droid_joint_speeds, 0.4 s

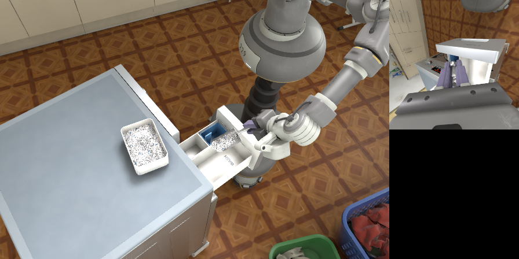R joints -94 67 -53 92 20 66 21, 335 332 183, 16 -61 -78, -28 73 -63, 14. Torso joints 250. Camera 719 738 1021, -22 -47 -85, -92 39 2

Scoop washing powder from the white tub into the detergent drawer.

[0.02, 0.36, 0.02, -0.43, -0.37, 0.49, -0.27, 1.00, 0.001]
